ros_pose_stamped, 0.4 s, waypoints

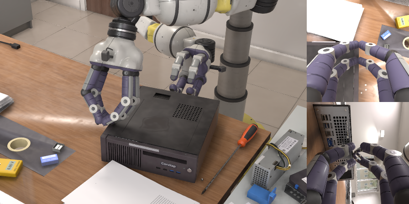R 766 186 110, 94 32 11, -11 -4 99, 14, tips 30 -20 234, 29 20 234, -29 20 234, -29 -19 235. L 1099 145 128, 47 16 -87, 32 -95 0, 0, tips 30 12 231, 29 -7 231, -29 -10 230, -29 9 231. Camera 1924 924 930, -67 -50 -55, -61 79 2
right_pose: {position: {x: 0.7663, y: 0.1860, z: 0.1104}, orientation: {x: 0.388, y: 0.541, z: 0.607, w: 0.435}}
right_gripper: {position: 0.0136}
right_thumb: {thumb_x: 0.0296, thumb_y: -0.0195, thumb_z: 0.2344}
right_index: {index_x: 0.0295, index_y: 0.0196, index_z: 0.2342}
right_middle: {middle_x: -0.0295, middle_y: 0.0196, middle_z: 0.2341}
right_ring: {ring_x: -0.0295, ring_y: -0.0194, ring_z: 0.2347}
left_pose: {position: {x: 1.0989, y: 0.1448, z: 0.1284}, orientation: {x: -0.953, y: -0.157, z: -0.255, w: 0.043}}
left_gripper: {position: 0.0000}
left_thumb: {thumb_x: 0.0296, thumb_y: 0.0118, thumb_z: 0.2309}
left_index: {index_x: 0.0295, index_y: -0.0073, index_z: 0.2314}
left_middle: {middle_x: -0.0295, middle_y: -0.0098, middle_z: 0.2304}
left_ring: {ring_x: -0.0295, ring_y: 0.0093, ring_z: 0.2309}

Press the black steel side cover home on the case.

right_pose: {position: {x: 0.7665, y: 0.1862, z: 0.1102}, orientation: {x: 0.387, y: 0.541, z: 0.606, w: 0.436}}
right_gripper: {position: 0.0140}
right_thumb: {thumb_x: 0.0296, thumb_y: -0.0195, thumb_z: 0.2345}
right_index: {index_x: 0.0295, index_y: 0.0201, index_z: 0.2344}
right_middle: {middle_x: -0.0295, middle_y: 0.0200, middle_z: 0.2343}
right_ring: {ring_x: -0.0295, ring_y: -0.0198, ring_z: 0.2348}
left_pose: {position: {x: 1.0990, y: 0.1450, z: 0.1283}, orientation: {x: -0.954, y: -0.156, z: -0.253, w: 0.043}}
left_gripper: {position: 0.0046}
left_thumb: {thumb_x: 0.0296, thumb_y: 0.0184, thumb_z: 0.2321}
left_index: {index_x: 0.0295, index_y: -0.0133, index_z: 0.2335}
left_middle: {middle_x: -0.0295, middle_y: -0.0157, middle_z: 0.2326}
left_ring: {ring_x: -0.0295, ring_y: 0.0138, ring_z: 0.2331}
